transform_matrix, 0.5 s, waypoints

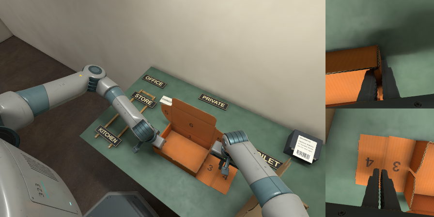R 612 -277 89, 0 0 -100, -20 98 0, 5. L 511 36 20, 24 4 -97, -19 98 0, 9. Base. Camera 287 -339 946, 35 46 -81, 71 -70 -9
right matrix: -0.981 -0.196 0.000 0.612 -0.196 0.981 -0.003 -0.277 0.001 -0.003 -1.000 0.089; gripper: 0.005
left matrix: -0.952 -0.188 0.241 0.511 -0.183 0.982 0.043 0.036 -0.244 -0.004 -0.970 0.020; gripper: 0.009
base: 0.000 0.000 0.000

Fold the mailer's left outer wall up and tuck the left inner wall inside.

right matrix: -0.988 -0.153 0.003 0.640 -0.153 0.988 -0.009 -0.284 -0.001 -0.009 -1.000 0.038; gripper: 0.000
left matrix: -0.958 -0.157 0.242 0.538 -0.153 0.988 0.036 0.110 -0.244 -0.003 -0.970 0.019; gripper: 0.005
base: 0.000 0.000 -0.001
